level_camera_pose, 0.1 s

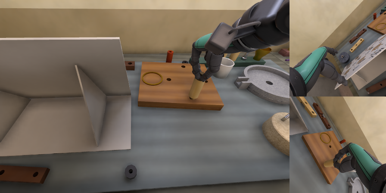R 155 212 284, 14 98 11, -40 -4 91, 3, tips 14 36 124, 22 48 123, 7 61 126, -10 43 56, -22 42 51. L -370 26 196, 0 100 0, -11 0 -99, 96, tips 15 12 123, 24 -105 124, 6 -106 125, -10 -40 66, -21 -39 60. Base. Head -4 29. Camera 347, 2 73 69, 100 -2 0
R539553321514598511460496591003t500500500i500500500m500500500r500500500l500500500 L408507299500600500489500401096t500500500i500500500m500500500r500500500l500500500 B500500500 E500500

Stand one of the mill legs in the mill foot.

R539556321514599510460496591000t501512496i500499499m499489495 Li499500500r500499501l501501500 E500501
